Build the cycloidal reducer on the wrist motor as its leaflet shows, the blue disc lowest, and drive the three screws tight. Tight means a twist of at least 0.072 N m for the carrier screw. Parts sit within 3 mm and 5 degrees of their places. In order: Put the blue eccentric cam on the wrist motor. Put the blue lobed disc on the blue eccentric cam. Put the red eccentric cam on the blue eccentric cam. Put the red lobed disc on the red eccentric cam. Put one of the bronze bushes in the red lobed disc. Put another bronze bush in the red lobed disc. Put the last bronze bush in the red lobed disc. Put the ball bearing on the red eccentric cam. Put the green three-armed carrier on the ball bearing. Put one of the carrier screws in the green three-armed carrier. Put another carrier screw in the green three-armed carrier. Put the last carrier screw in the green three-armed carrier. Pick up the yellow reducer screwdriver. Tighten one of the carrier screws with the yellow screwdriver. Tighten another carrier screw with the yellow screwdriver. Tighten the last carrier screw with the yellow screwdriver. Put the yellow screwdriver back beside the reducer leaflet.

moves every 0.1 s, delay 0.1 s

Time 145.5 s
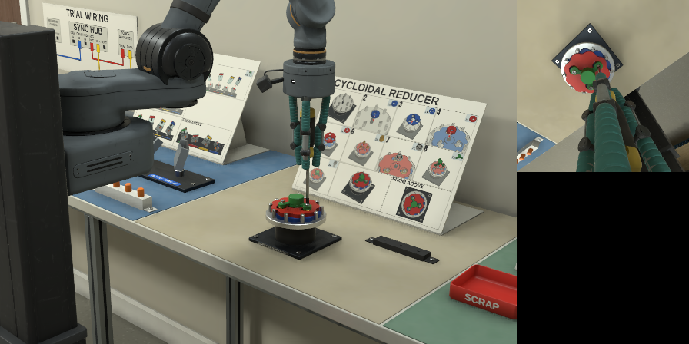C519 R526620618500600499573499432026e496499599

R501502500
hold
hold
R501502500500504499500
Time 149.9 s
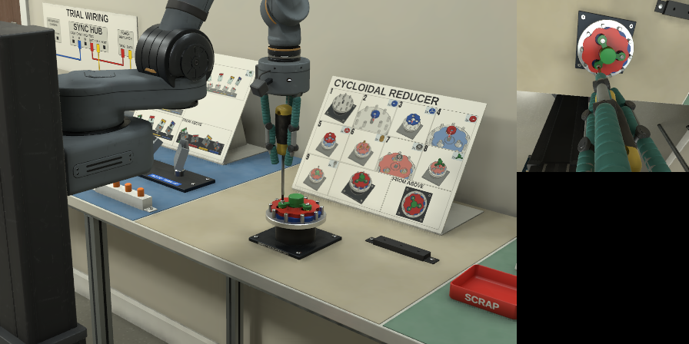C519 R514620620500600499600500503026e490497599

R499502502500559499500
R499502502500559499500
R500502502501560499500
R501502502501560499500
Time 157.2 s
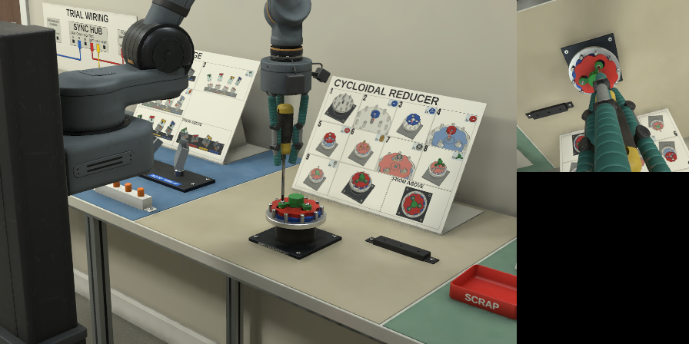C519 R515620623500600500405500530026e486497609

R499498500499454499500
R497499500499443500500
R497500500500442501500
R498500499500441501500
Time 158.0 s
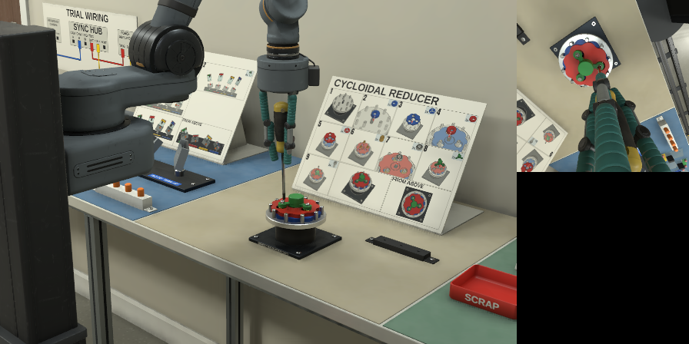C519 R514619622501600499457500410026e486495605

R499500498500441500500
R500499497500442500500
R501499497499442500500
R502500498499441501500
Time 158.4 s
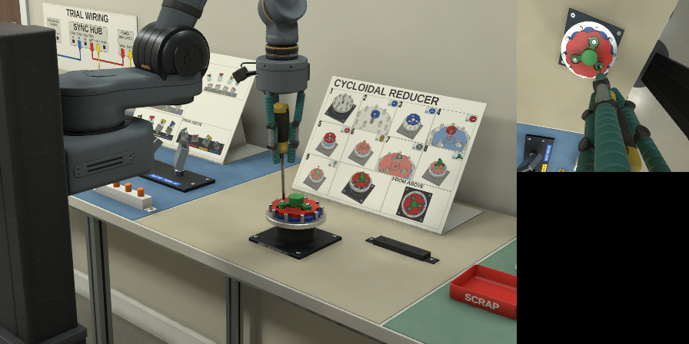C519 R513619621501600500542499409026e487495602

R501500498499441501500
R502500499500441501500
R502500499500441500500
R502500499500441500500
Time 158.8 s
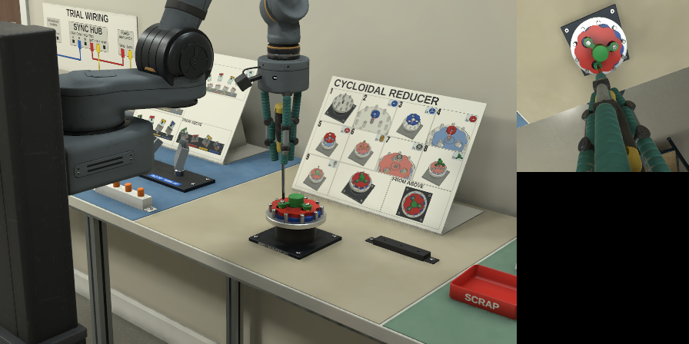C519 R514619621500600499597499474026e489496599

R503500500500441500500
R503500501500442501500
R502500501499441501500
R502499502500441500500
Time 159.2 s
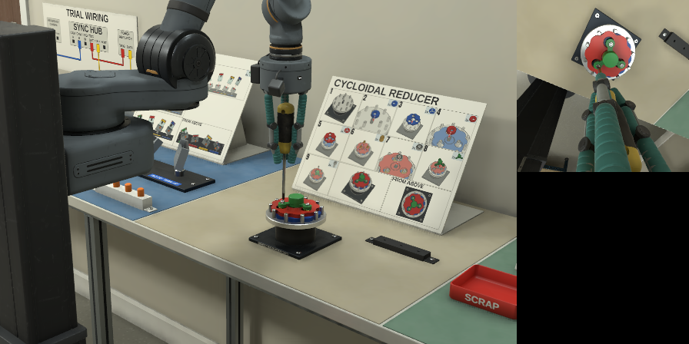C519 R515619620500600499582500557026e490497597

R501499502500445500500
R501500501500465500500
R500500500500487500500
hold
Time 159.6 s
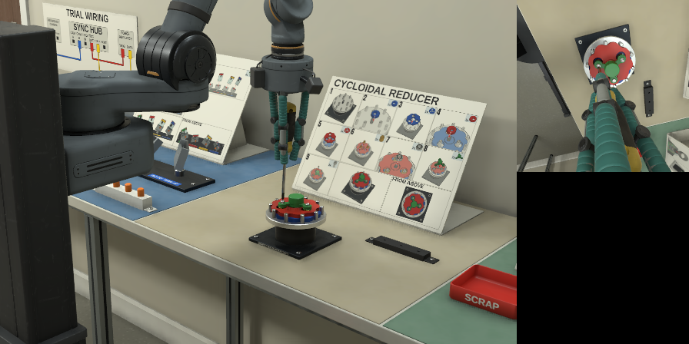C519 R516619621500600499522501597026e491498596

hold
R500501500
R500502500
R500504500
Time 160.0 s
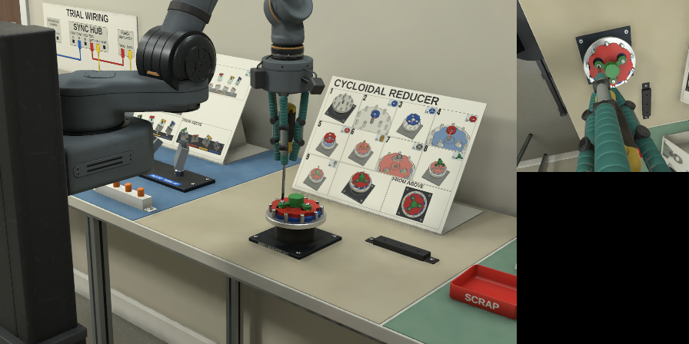C519 R516619621500600499521501598026e491498596

R500505500500503500500
R500503499500524499500
R499502499500546499500
R499502499500557500500
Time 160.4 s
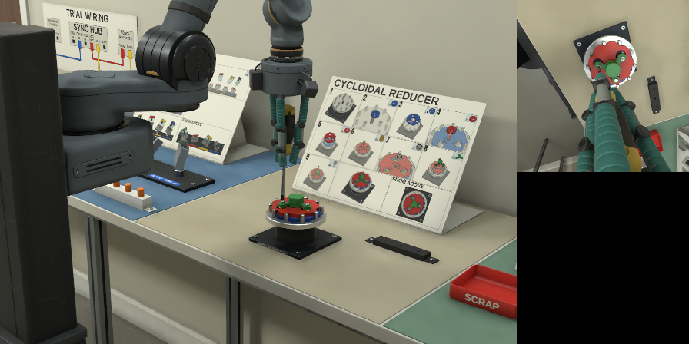C519 R515620621501600500543500590026e491498597

R499502499500560501500
R499502499501560500500
R498502500501560499500
R499502500501560500500
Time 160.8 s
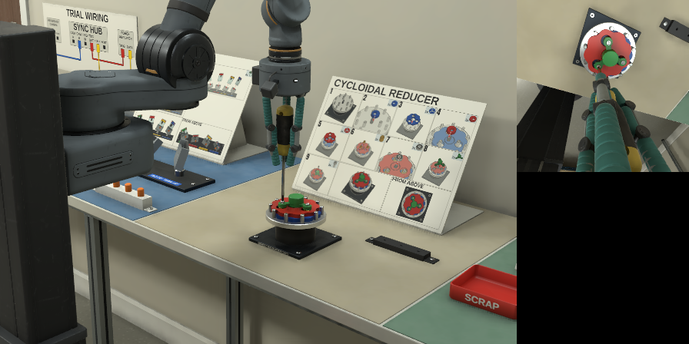C519 R514620620501600499597500525026e490497598

R499502501500560500500
R499502502500559500500
R499502502501559499500
R500502502501560499500
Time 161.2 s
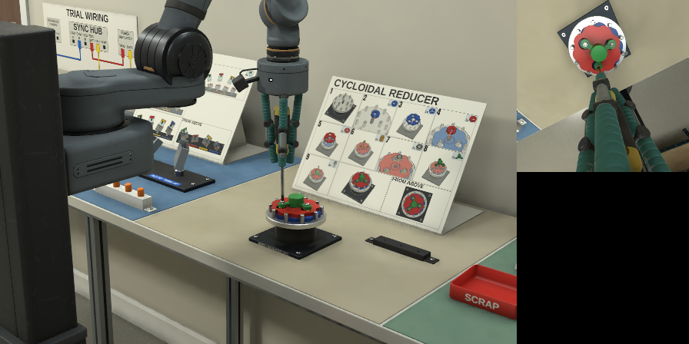C519 R513620621500600499581499442026e489496601

R501502502501560500500
R502502503501560500500
R502503502501560499500
R502503502500560498500
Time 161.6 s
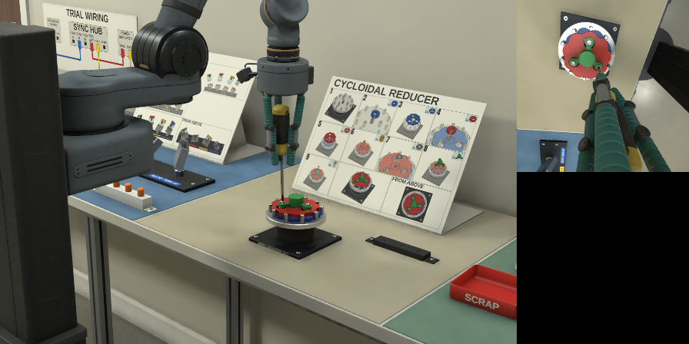C519 R513620622499600499507499400026e488496604

R503503502500560499500
R504503502500559499500
R504503501500559499500
R504503500500560498500
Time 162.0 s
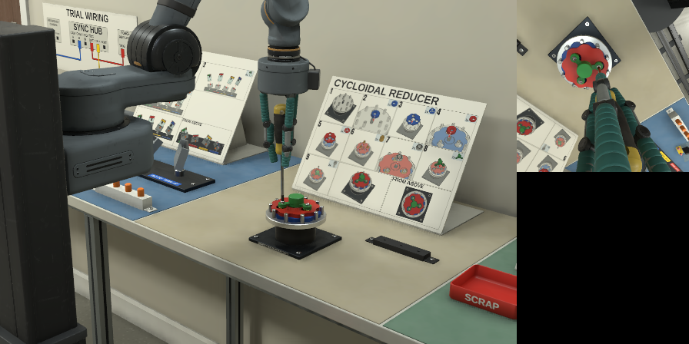C519 R513620623499600499428499431026e487496607

R504503500500560498500
R504503499500560499500e500502503
R504502499500556499500e500502502
R503499499500535499500
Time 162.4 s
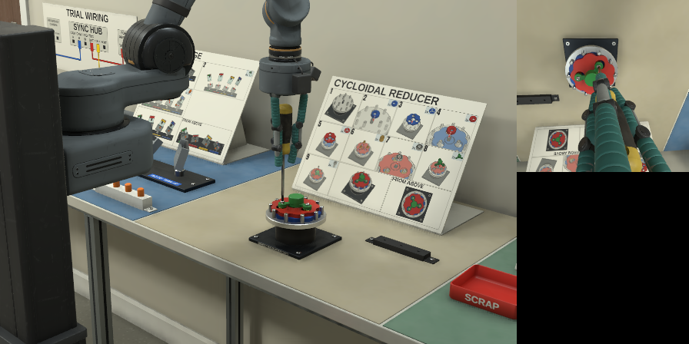C519 R514620623500600500401500511026e486497608

R502496499500509499500
R500495500499478499500
R499497500499454500500
R497500500499443500500
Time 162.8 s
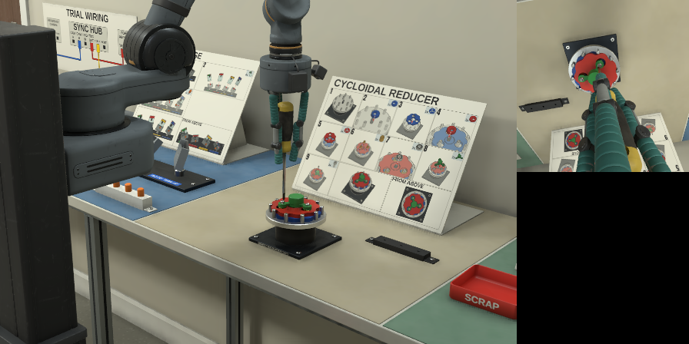C519 R515619623501600499400501508026e485496608

R497501500500442501500
R497500499500442501500
R498500498500442501500
R499500498500441500500
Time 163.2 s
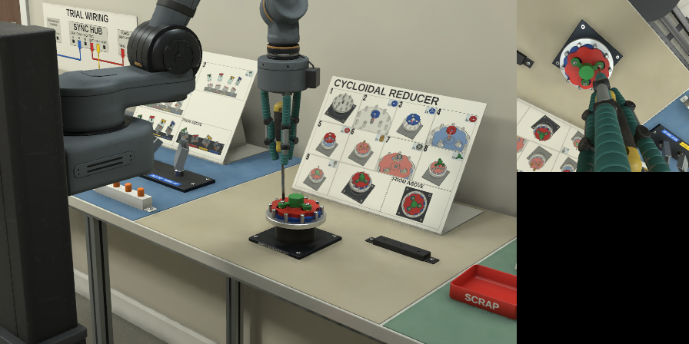C519 R514619623501600499430500429026e486496606

R499500498500441501500
R499500498500441501500
R499500497500441501500
R500500497500441500500
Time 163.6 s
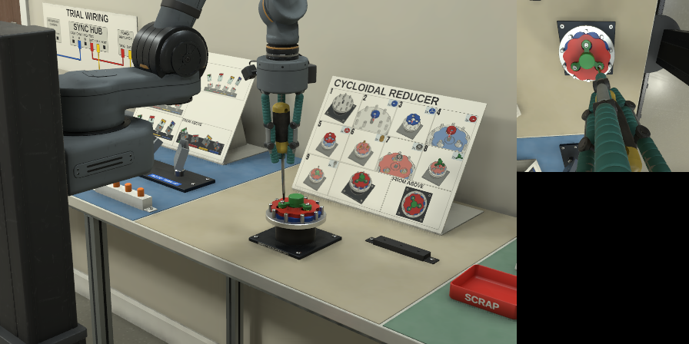C519 R513619622501600499510499400026e487496603

R501499497500441500500
R501499498499441501500
R501500498499441501500
R502500499500441500500
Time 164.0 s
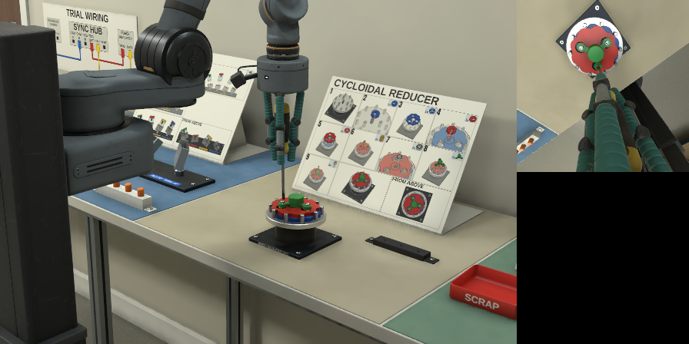C519 R514619621500600499583499444026e488496600

R503500499500441500500
R502500500500441500500
R502500500500441501500
R503500501500441500500
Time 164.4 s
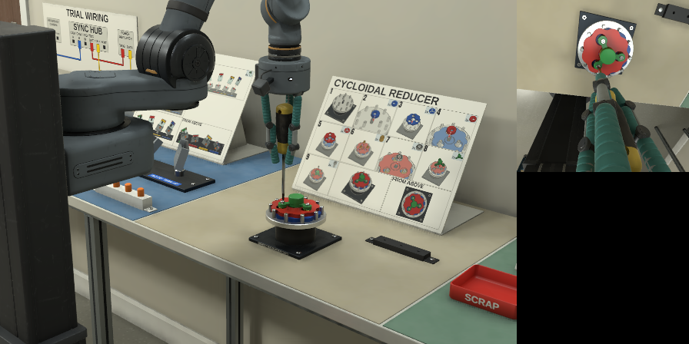C519 R515619620501600500596500528026e489497598

R502500501499441500500
R502500502499441500500
R501499502500446500500
R501499502500466500500
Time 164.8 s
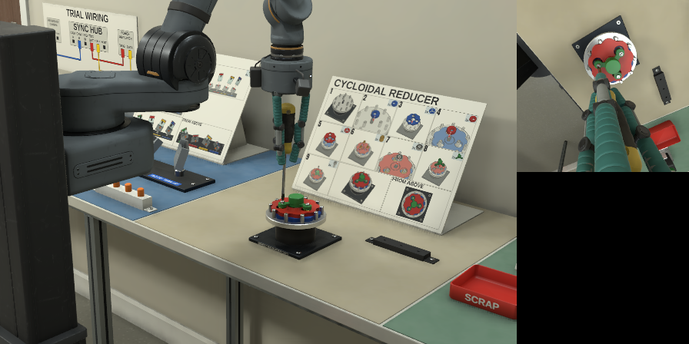C519 R516619621500600499540501592026e491498597

R500500500500487500500
hold
hold
R500501500
R500502500
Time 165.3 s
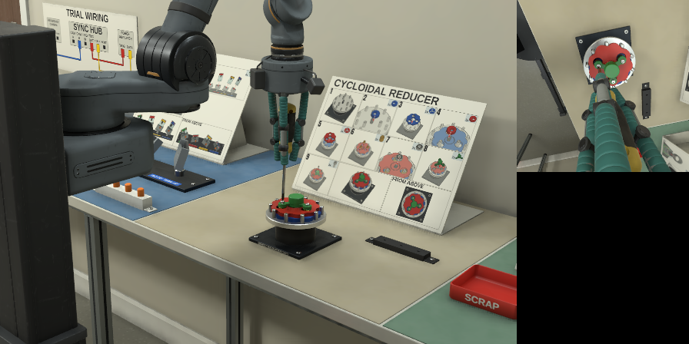C519 R516619621500600499521501598026e491498596

R500503500
R500504500500504500500
R500503499500524500500
R499502498501546500500
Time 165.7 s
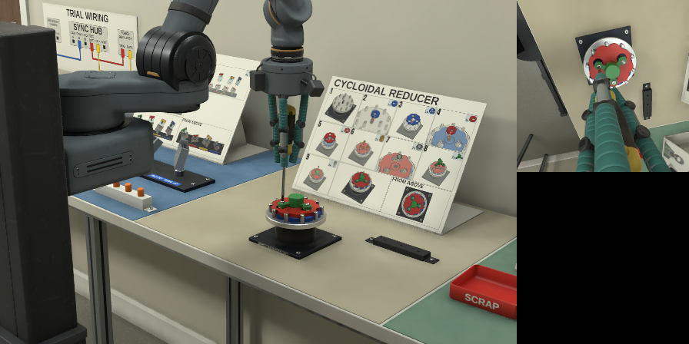C519 R516620621500600499523501597026e491498597

R499502498501557500500
R499503499500559500500
R499503500500560500500
R498503500500560500500
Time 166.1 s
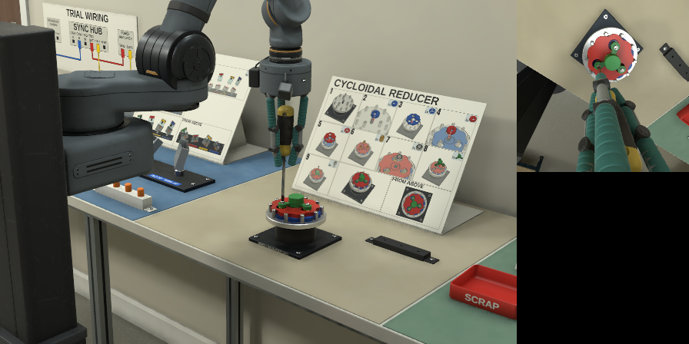C519 R515620620501600500583500555026e491497598

R499503501501559500500
R499503501501560500500
R499503502501560500500
R500503502501560500500
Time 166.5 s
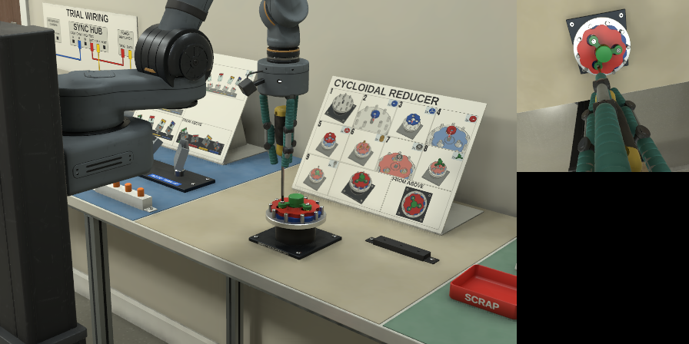C519 R514620620500600499596499471026e489497600

R500503502501559500500
R501503502501560500500
R501503503500560499500
R502503503500560499500
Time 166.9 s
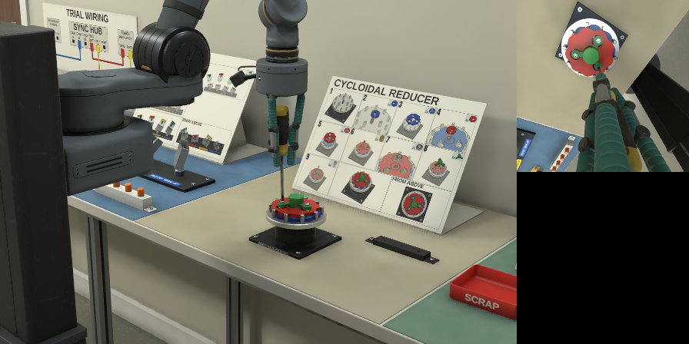C519 R513620621500600500539500408026e488496603

R502503502501560499500
R503503502501560499500
R503503502501559499500
R504503501500559499500e501501505
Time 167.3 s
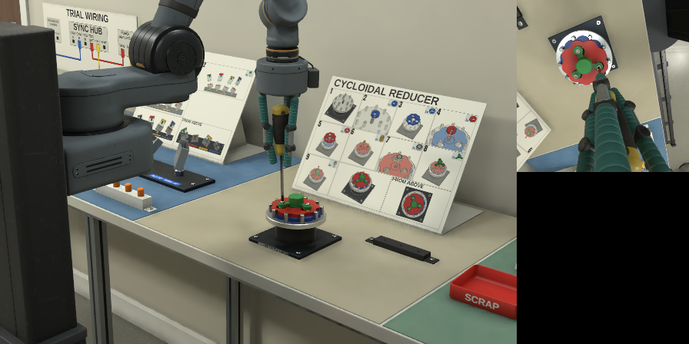C519 R513620622500600500453500412026e487496606

R504503501500560499500e501501504
R505503500500560499500
R504503499500560499500
R504502499500556499500
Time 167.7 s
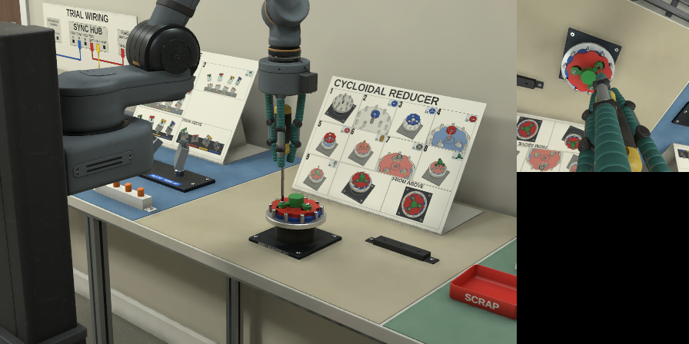C519 R514620623500600500402499479026e487497608

R503499499500535499500
R502496499499509499500
R500496500499478499500
R498498500500454499500
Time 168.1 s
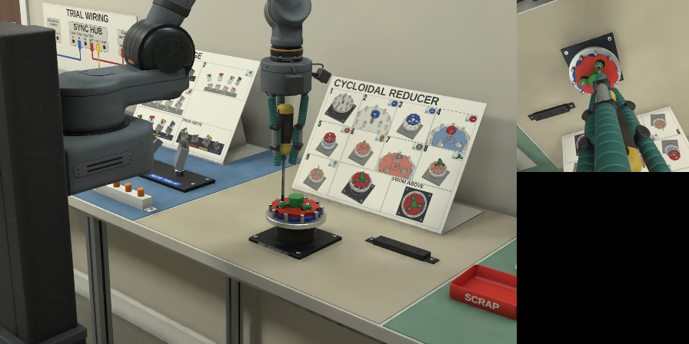C519 R515620623500600500404500529026e486497608

R497500500500443500500
R498500499500442501500
R498500499500442501500
R498500499500441500500
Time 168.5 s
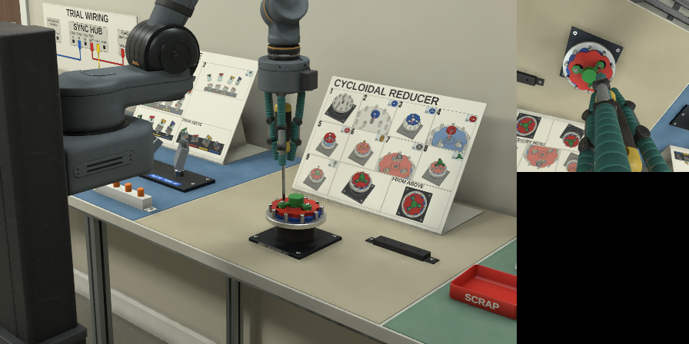C519 R514619623501600499411500455026e486496607

R498500498500441500500
R498499498499441501500
R499499498499441501500
R500500498500441500500
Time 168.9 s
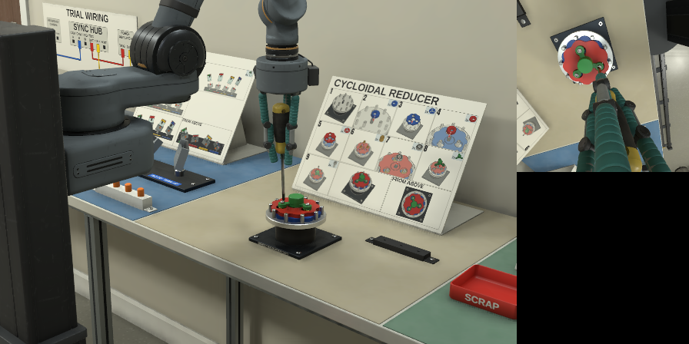C519 R513619622501600499477499403026e487496604

R500500497500442501500
R501500497500441501500
R502500498500441500500
R502500498500441500500
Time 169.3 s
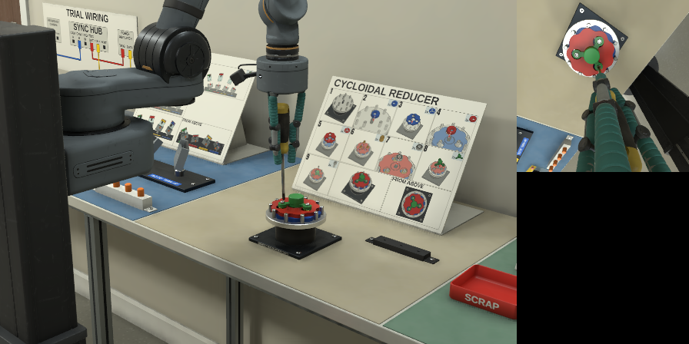C519 R513619621501600499561499420026e488496601

R502500499499441501500
R502500499499442501500
R502500500500442500500
R502500501500441500500
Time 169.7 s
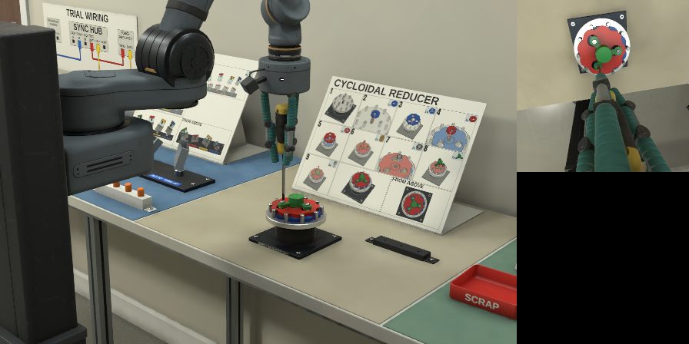C519 R514619620500600499600500496026e490497599

R502499501500441500500
R502500501500441500500
R502500502500441500500
R501500501499445500500
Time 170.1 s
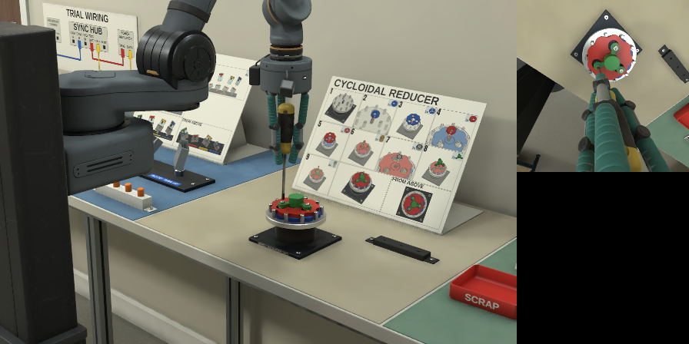C519 R515619621500600500567500574026e490497597

R501499501500466500500
R500500501500487500500
R500500500
hold
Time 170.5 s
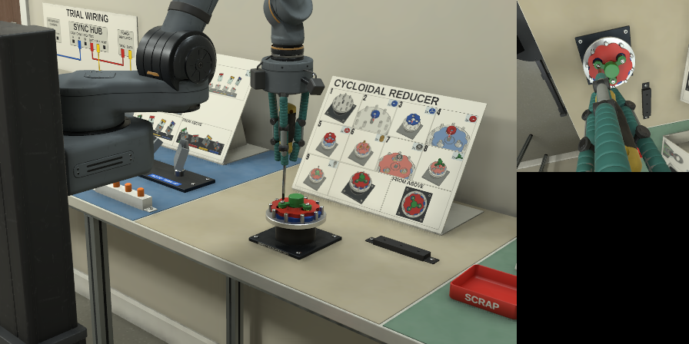C519 R516619621500600500521500598026e491498596

hold
R500501500
R500502500
R500504500
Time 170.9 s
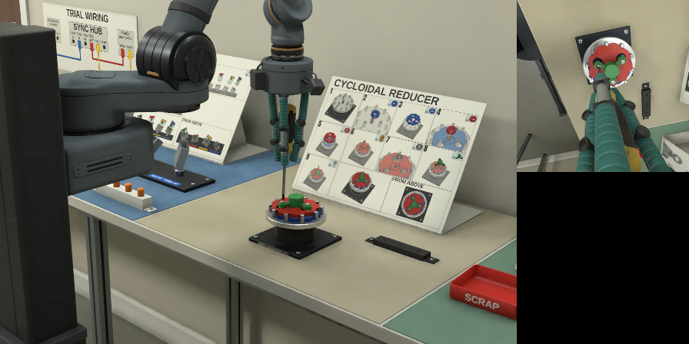C519 R516620621501600499520500598026e491498596

R499504500500504500500
R500503499500524500500
R500503499500546500500
R499503499500557500500
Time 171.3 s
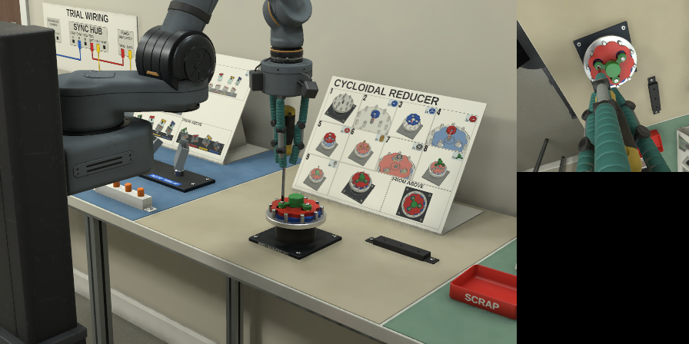C519 R515620621500600500543500590026e491498597

R499503499500560500500
R498503499501560500500
R498503500501560500500
R499503501500560500500
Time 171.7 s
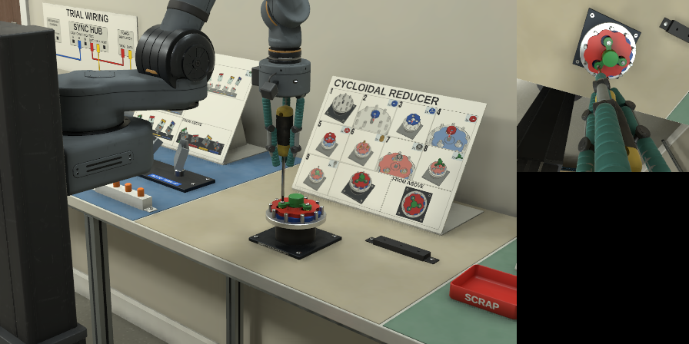C519 R514620620501600500597499525026e491497598

R499503502500560500500
R499503502501559500500
R499503501501559499500
R500503502501560500500
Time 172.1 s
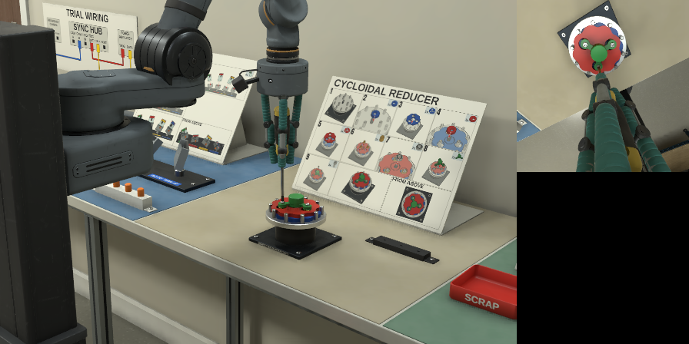C519 R513620621500600499581499442026e489497601

R501503503501560500500
R501503503501560499500
R502503503501560499500
R502503503501559499500e501501504
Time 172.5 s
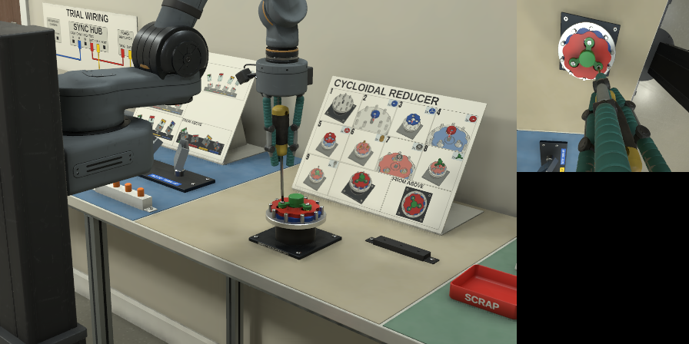C519 R513620622500600499507499400026e488496604

R503503502500560499500
R504503502501560499500
R504503501501560499500
R504503501500559499500
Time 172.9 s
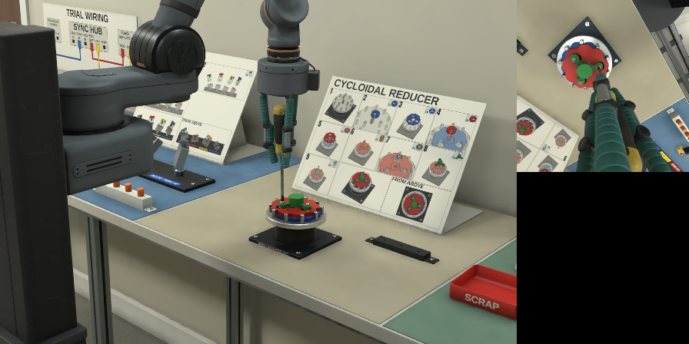C519 R513620623500600500427499431026e488496606

R504503500500560499500
R504503500500560499500
R504503499500556499500
R503499499500535499500
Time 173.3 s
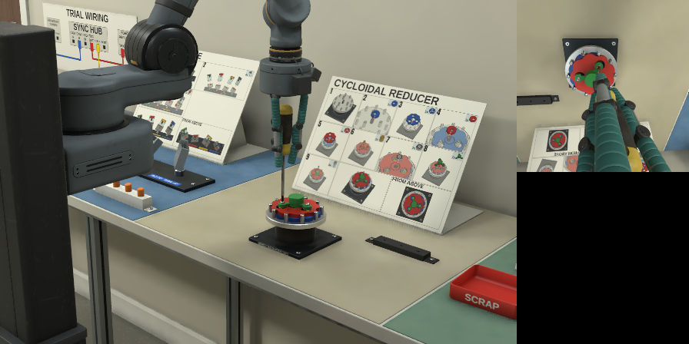C519 R515620623500600500401500511026e487497608

R502496500500509499500
R500496500499478499500
R498498500499454499500
R497500500500443500500
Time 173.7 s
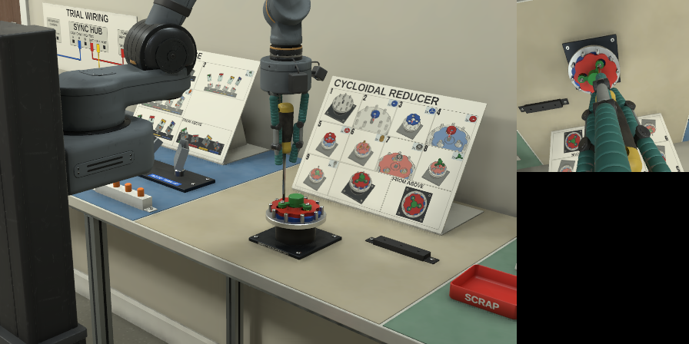C519 R515619623501600499400501508026e486496608

R498500500500442501500
R498500499500442501500
R498500498500441501500
R498500498500441500500
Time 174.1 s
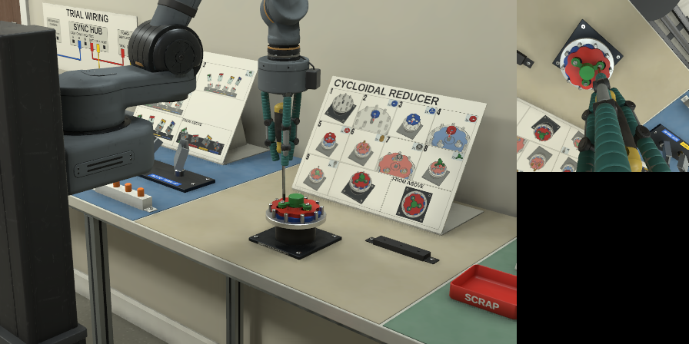C519 R514619623501600499430500429026e486496606

R498500498500441500500
R499500498500441501500
R500500498499441501500
R501500497500441500500
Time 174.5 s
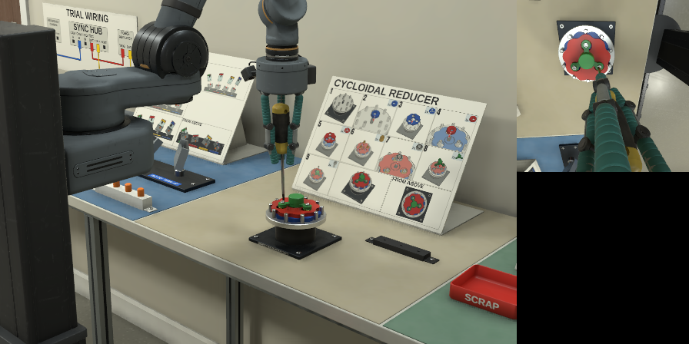C519 R513619622500600499510499401026e487496603

R501500497500442500500
R501499498500442501500
R501500499499441501500
R502500499499441500500
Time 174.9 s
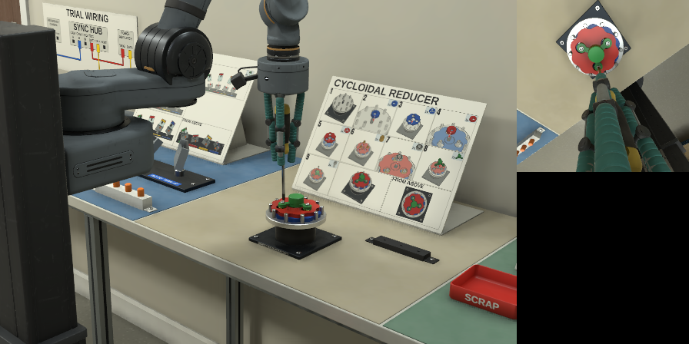C519 R514619621500600500583500444026e489496600

R503500499500441500500
R502499499500441500500
R502500500500441500500
R502500501500441500500
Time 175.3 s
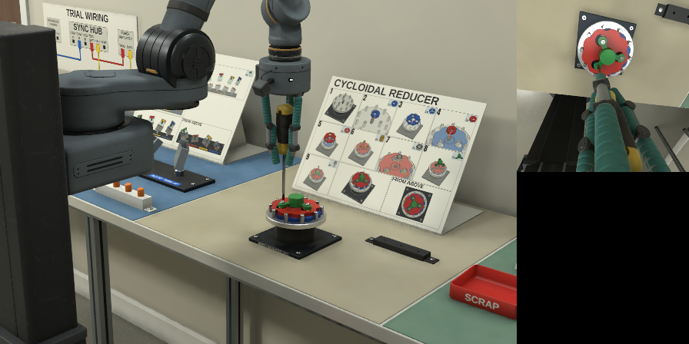C519 R515619620501600500596499528026e490497598

R502500502499441501500
R502500502499441500500
R501500502500445500500
R501499501500466500500
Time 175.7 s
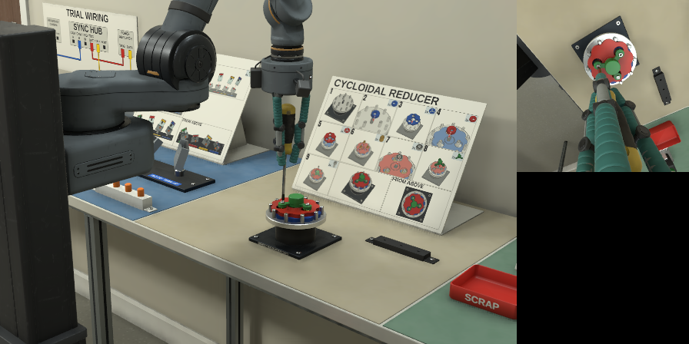C519 R516620621500600499540501592026e491498597

R500499500500488500500
R500500500
hold
R500500500500500500500
R500501500
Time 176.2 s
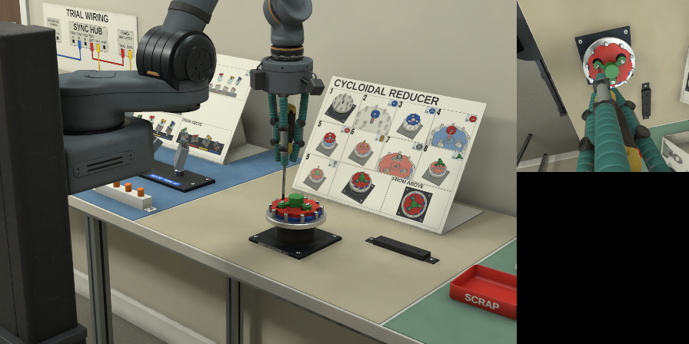C519 R516619621501600499521501598026e491498597

R500502500
R500504500
R500504500
R501503500501505500500
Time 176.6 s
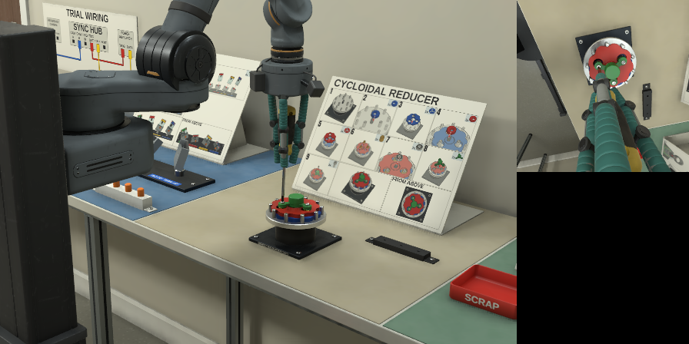C519 R516620621500600499521501598026e492498597

R500503500501512500500
R500503500500519500500
R500503500500524500500
R500503500500529500500
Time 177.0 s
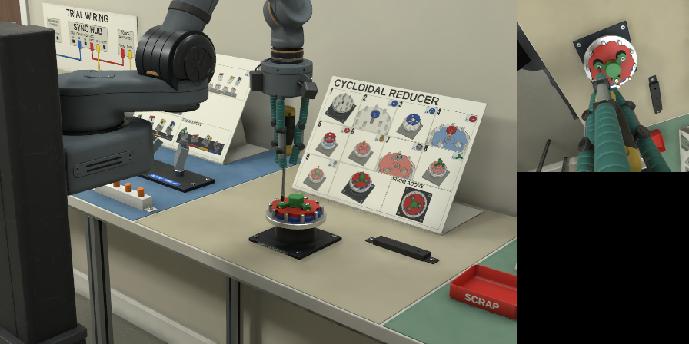C519 R515620621500600499540500592026e492498597

R500503499500533500500
R500503500500535500500
R500503500500536500500
R500503500500535499500
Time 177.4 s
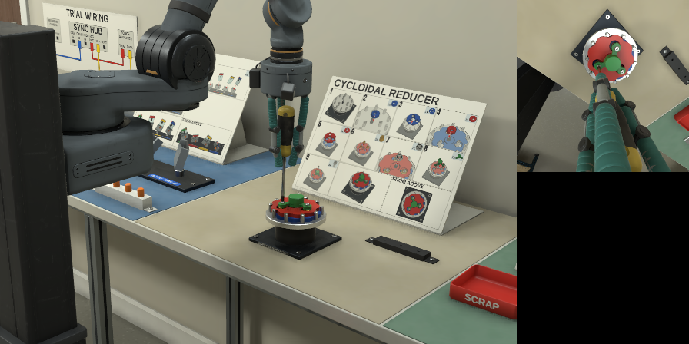C519 R515620621500600499578501562026e491498598

R499503500501535499500
R500503500501536500500
R500503500501536500500
R500503501500535500500
